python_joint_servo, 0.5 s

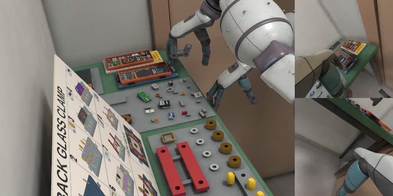R joints -16 13 -15 121 -6 -62 20, 351 -147 677, -9 -2 -100, 100 3 -9, 119, tips 21 -14 152, 30 130 154, 6 130 154. L joints 43 22 -64 121 8 -95 60, 509 -79 904, 0 1 -100, -99 15 0, 50, tips 21 -7 153, 22 -99 149, 9 -55 93. Torso joints 553. Base. Camera 585 902 1407, 6 -84 -54, -99 1 -11
right.servo_j([-0.282, 0.228, -0.257, 2.107, -0.109, -1.079, 0.341])
right.gripper.move(0.119)
right.move_thumb(0.021, -0.014, 0.152)
right.move_index(0.030, 0.130, 0.154)
right.move_middle(0.006, 0.130, 0.154)
left.servo_j([0.753, 0.385, -1.115, 2.113, 0.133, -1.658, 1.042])
left.gripper.move(0.050)
left.move_thumb(0.021, -0.007, 0.153)
left.move_index(0.022, -0.099, 0.149)
left.move_middle(0.009, -0.055, 0.093)
torso.move(0.553)
base.move(0.000, 0.000, 0.000)

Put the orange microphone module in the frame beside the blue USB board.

right.move_middle(0.006, 0.130, 0.155)
left.servo_j([0.804, 0.543, -1.096, 2.128, 0.390, -1.374, 0.735])
left.gripper.move(0.022)
left.move_thumb(0.024, -0.026, 0.134)
left.move_index(0.026, -0.080, 0.135)
